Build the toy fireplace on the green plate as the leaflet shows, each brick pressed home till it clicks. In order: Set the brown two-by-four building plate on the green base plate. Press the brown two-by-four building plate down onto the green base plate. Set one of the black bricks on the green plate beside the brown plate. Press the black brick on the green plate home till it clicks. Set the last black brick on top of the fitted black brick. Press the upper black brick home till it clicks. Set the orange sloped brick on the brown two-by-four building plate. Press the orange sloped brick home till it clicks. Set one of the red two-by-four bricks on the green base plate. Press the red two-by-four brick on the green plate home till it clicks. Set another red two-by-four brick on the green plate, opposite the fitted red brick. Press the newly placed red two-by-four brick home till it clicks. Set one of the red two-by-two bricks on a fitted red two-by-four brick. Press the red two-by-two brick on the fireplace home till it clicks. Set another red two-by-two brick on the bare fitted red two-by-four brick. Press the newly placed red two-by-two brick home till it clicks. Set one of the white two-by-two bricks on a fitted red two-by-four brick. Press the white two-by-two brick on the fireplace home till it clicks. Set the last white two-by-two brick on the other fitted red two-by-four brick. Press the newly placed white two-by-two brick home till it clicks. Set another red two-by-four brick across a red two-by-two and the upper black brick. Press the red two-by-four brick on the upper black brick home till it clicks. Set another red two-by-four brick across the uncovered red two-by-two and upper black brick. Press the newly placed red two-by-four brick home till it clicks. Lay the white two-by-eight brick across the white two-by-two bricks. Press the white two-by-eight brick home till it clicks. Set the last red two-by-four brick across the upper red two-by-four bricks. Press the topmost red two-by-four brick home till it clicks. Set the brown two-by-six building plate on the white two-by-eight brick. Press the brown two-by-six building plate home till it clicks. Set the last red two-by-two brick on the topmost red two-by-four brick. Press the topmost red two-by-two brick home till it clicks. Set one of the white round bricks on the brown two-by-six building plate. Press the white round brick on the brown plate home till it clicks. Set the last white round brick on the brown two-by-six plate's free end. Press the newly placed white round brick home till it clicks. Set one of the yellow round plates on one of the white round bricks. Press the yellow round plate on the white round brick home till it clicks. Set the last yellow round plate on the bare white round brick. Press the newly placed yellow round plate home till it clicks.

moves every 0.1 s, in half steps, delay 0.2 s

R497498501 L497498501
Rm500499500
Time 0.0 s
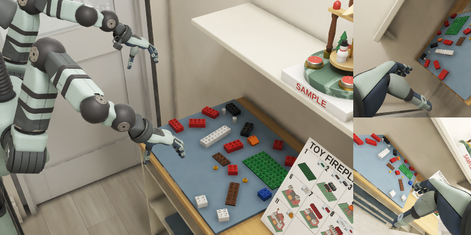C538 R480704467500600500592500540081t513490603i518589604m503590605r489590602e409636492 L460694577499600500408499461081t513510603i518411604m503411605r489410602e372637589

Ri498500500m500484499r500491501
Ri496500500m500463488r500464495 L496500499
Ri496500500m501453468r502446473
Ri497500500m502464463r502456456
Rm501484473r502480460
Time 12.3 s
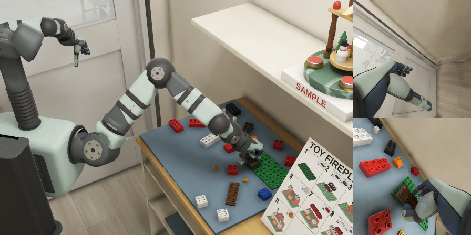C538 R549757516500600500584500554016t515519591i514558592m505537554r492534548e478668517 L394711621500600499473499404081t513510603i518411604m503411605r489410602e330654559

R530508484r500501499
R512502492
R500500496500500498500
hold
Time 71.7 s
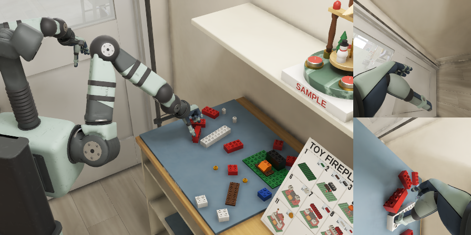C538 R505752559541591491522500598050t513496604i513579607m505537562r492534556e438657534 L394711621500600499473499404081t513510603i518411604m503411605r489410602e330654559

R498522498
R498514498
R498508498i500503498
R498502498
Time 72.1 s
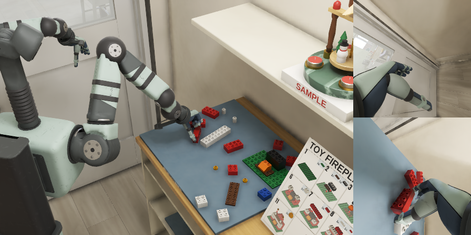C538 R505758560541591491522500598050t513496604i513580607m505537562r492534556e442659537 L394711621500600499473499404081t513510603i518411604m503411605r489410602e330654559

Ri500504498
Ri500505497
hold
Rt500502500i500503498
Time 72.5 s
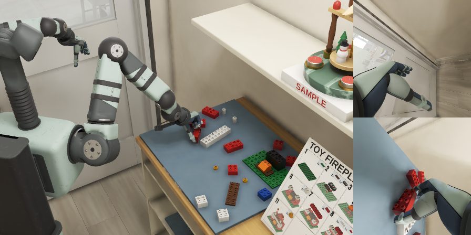C538 R505760560541591491522500598050t513496604i513580606m505537562r492534556e443660538 L394711621500600499473499404081t513510603i518411604m503411605r489410602e330654559

Rt500506500i500498500
Rt500509500i500493501
Rt500510500i500489501
Rt500505500
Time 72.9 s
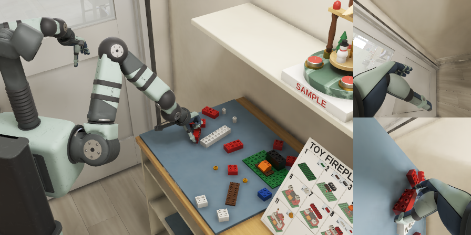C538 R505760559541591491522500598051t513497604i513585604m505537562r492534556e443660538 L394711621500600499473499404081t513510603i518411604m503411605r489410602e330654559

Rt499500500i500498500
Rt500506500i500493501r500500499
Rt500513500i500488501m500500497r500500497
Rt501517499i501484500
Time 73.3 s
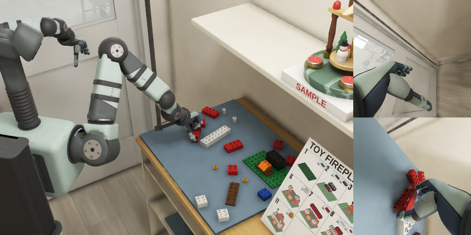C538 R505760560541591491522500598041t513503604i513577605m505537562r492534556e443660538 L394711621500600499473499404081t513510603i518411604m503411605r489410602e330654559

R498492498
R498486498m500500497r500500498
R498480498r500500498e480496500
R498474498m500500497r500500498e478494498
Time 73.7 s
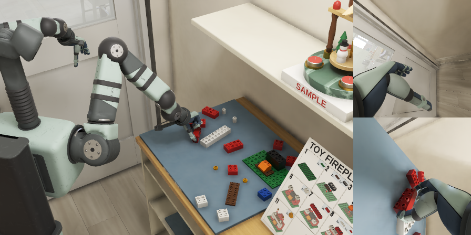C538 R505759560541591491522500598039t513505604i513575605m505537560r492534553e442660538 L394711621500600499473499404081t513510603i518411604m503411605r489410602e330654559

R498470500e480490492
R498472500m500500497r500500498
R494482498500496506500
R488492500502490516500
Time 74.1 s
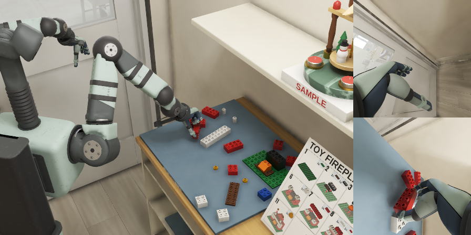C538 R505755559541591491522500598039t513505604i513575605m505537557r492534551e439658536 L394711621500600499473499404081t513510603i518411604m503411605r489410602e330654559

R480498502504480530500m500501498r500501498
R474498502506470544500
R468498504504466554500
R464498506501462558500
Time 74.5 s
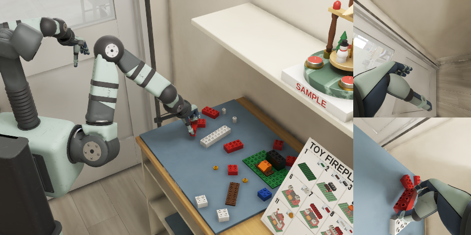C538 R502752560530595495514501599039t513505604i513576605m505537554r492534549e443655530 L394711621500600499473499404081t513510603i518411604m503411605r489410602e330654559

R462500508495462558500i500485500r500501499
R458500508491460560500
R458502510487460560500
R458502508483460558500
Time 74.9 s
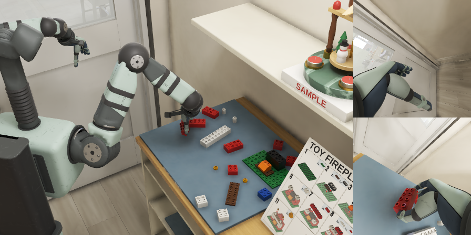C538 R494752562490599498486500599039t513505604i513575605m505538553r492535547e463657520 L394711621500600499473499404081t513510603i518411604m503411605r489410602e330654559

R460502508478464552500
R462502508478468546500
R472502504484476532500
R482502502490484518500
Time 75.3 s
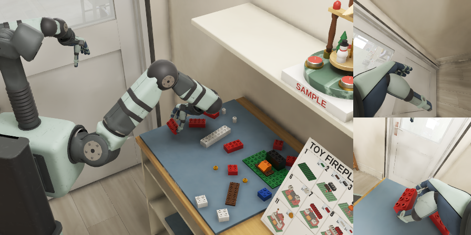C538 R485752563453586478458500591039t513505604i512576605m505538553r492536547e482672517 L394711621500600499473499404081t513510603i518411604m503411605r489410602e330654559

R488502500
R494504498
R496506498500500502500
R498508498
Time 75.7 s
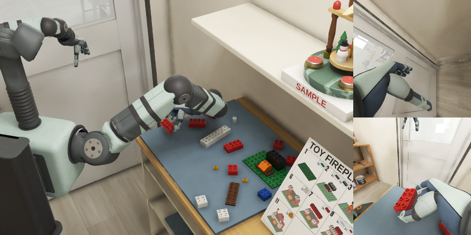C538 R481753564444575464447500585039t513505604i512576605m505538553r492536547e491682516 L394711621500600499473499404081t513510603i518411604m503411605r489410602e330654559

R498518498
R498526498
R496524498
R496516498
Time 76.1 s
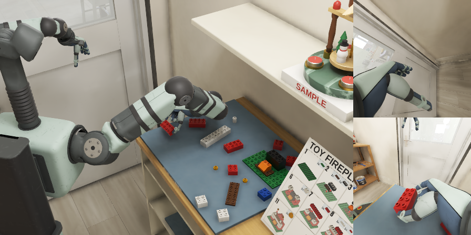C538 R481755564443574464447500585039t513505604i512576605m505538553r492536547e491684517 L394711621500600499473499404081t513510603i518411604m503411605r489410602e330654559

R496512498
R498508498
hold
hold
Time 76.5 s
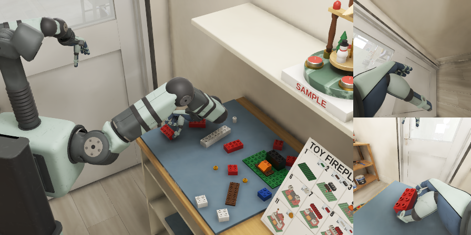C538 R481760564443574464447500585039t513505604i512576605m505538553r492536547e492686519 L394711621500600499473499404081t513510603i518411604m503411605r489410602e330654559

hold
Rt500508500i501492500
Rt500501500i500500501
Rt500499500i500501500
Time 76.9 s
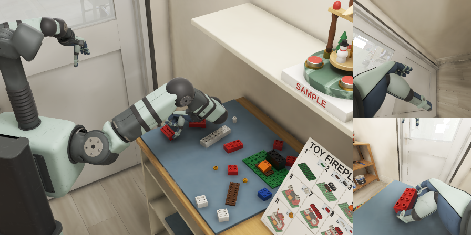C538 R481760564443574464447500585039t513505604i512576605m505538553r492536547e492687519 L394711621500600499473499404081t513510603i518411604m503411605r489410602e330654559

hold
Rt500499500i500500499
Rt500499500i500501500
Rt500495500i500505500
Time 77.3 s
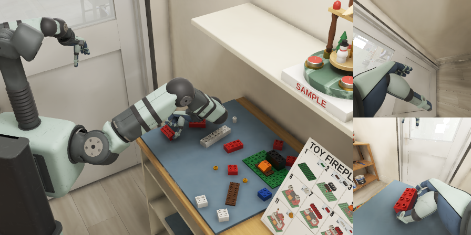C538 R481760564443574464447500585042t513503604i512578605m505538553r492536547e492687519 L394711621500600499473499404081t513510603i518411604m503411605r489410602e330654559

Rt500491500i500508500m500499504r500499504
Ri500505500m500498506r500498505
Rm500499507r500498506
Rm500500505r500499505
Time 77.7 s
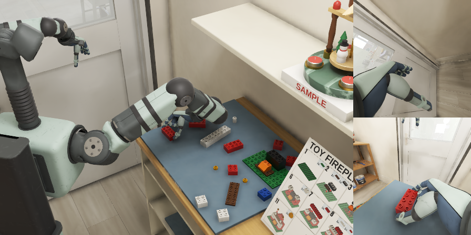C538 R481760564443574464447500585049t513498604i512583605m505537553r492535547e492687519 L394711621500600499473499404081t513510603i518411604m503411605r489410602e330654559

Rm500501504
R498494498r500500502
R498486498
R496476498
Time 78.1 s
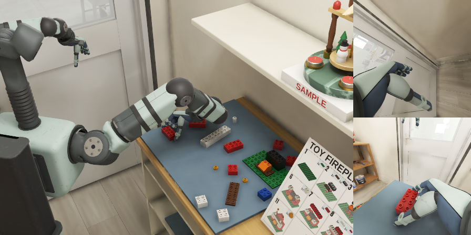C538 R481760564443574464447500585054t513494604i512585605m505536561r492534554e492687519 L394711621500600499473499404081t513510603i518411604m503411605r489410602e330654559

R496466498
R496468498502500494500
R496480498508500486500
R492486498518500472500
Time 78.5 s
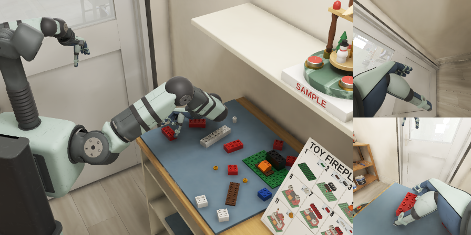C538 R481756564443574464447500585055t513494604i512585605m505537562r492534555e491684517 L394711621500600499473499404081t513510603i518411604m503411605r489410602e330654559

R492486496530500454500
R492484494537500442500
R492482492539500438500
R494486492532500446500
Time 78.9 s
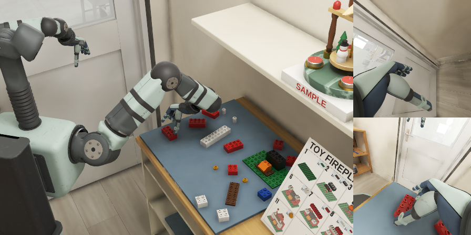C538 R481753564460588475447500585055t513494604i512585605m505537562r492534555e479670522 L395711621500600499473499404081t513510603i518411604m503411605r489410602e330654559

R498492494522500462500
R498496498512500480500
hold
R498500498
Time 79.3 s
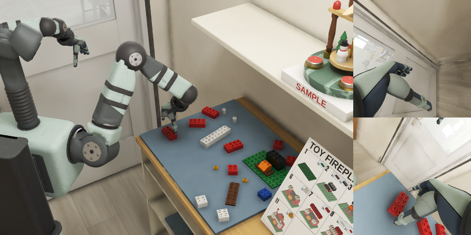C538 R480751564497600498447500585055t513494604i512585605m505537562r492534555e458657525 L394711621500600499473499404081t513510603i518411604m503411605r489410602e330654559

R498500498500500500500
hold
hold
Ri501500500m500500501
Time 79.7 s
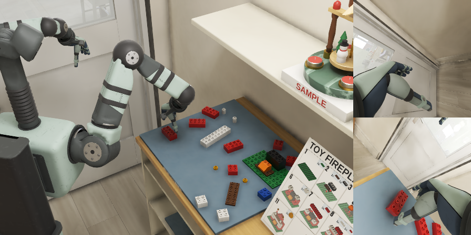C538 R481751564500600500447500585055t513494604i512585605m505537562r492534555e456656525 L394711621500600499473499404081t513510603i518411604m503411605r489410602e330654559

Rt500499500i503501500m500500510
Rt500497499i505503499m499511528
Rt500497499i506505499m499537540
Rt500497499i505505499m500549532
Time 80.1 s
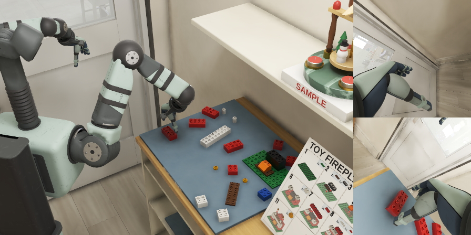C538 R481751564500600500447500585055t513493604i514584606m505536568r492534555e456656525 L394711621500600499473499404081t513510603i518411604m503411605r489410602e330654559

Rm501541515
Rm501523502
Rm501509499
hold
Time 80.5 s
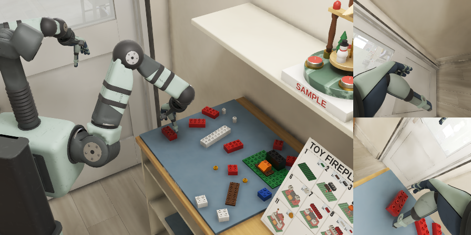C538 R481751564500600500447500585081t512490603i520588605m505584606r492534555e456656525 L394711621500600499473499404081t513510603i518411604m503411605r489410602e330654559

hold
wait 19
R494502500t500506502i500497501m500497500
R490506502500498500500i500495501m500495500
Ri500495500m500495500
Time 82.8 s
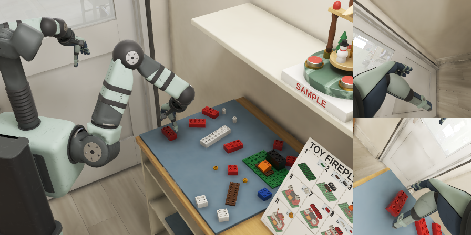C538 R481751564500600500447500585081t512490603i520588605m505590605r492534555e456656525 L394711621500600499473499404081t513510603i518411604m503411605r489410602e330654559

Ri500499500m500499500
Rt500510502i500501500m500496501
Rt500499499i500506498m500499500
Rt500499499i500503498m500498500
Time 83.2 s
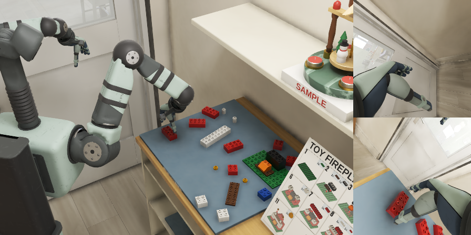C538 R480752564500600500446500584074t513496605i519580607m505585605r492534555e456657526 L394711621500600499473499404081t513510603i518411604m503411605r489410602e330654559

R498500498t500507501i500499500m500495500
R498516498t501525501i500491502m500487500r500500498
R498536496t500498499i501505498m500500499r500500501
R500538498502502498500t500492498i501507498m500503499r500500501
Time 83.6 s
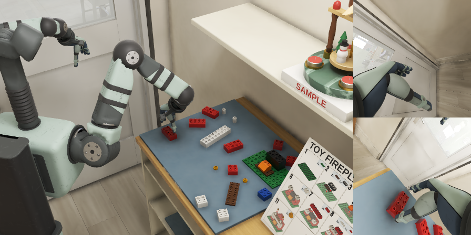C538 R480752564500600500446500584066t513501606i519579607m505581606r492534555e456657526 L394711621500600499473499404081t513510603i518411604m503411605r489410602e330654559

R500528498t500484498m500507500
R496514498500500500500i500506498
R496502498m500502500
Rt500499500
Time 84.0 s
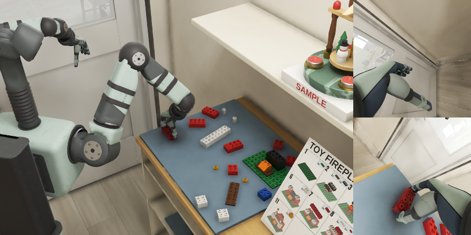C538 R480760564500600500447500585070t513498605i520580607m505581605r492534556e459660529 L394711621500600499473499404081t513510603i518411604m503411605r489410602e330654559

hold
Rm500499500
Rt500504500i500502499m500495500
Rt500507500i500498499m500492500
Rt500510500i501495499m500490500
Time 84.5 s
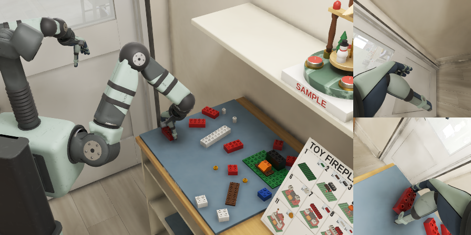C538 R480760564500600500447500585073t513496605i519581607m505582605r492534556e460660529 L394711621500600499473499404081t513510603i518411604m503411605r489410602e330654559

Rt500510499i501496498
Rt500498500m500500501
Rt500502500i500507499m500498500
Rt500509500i499503501m500494499r500500498
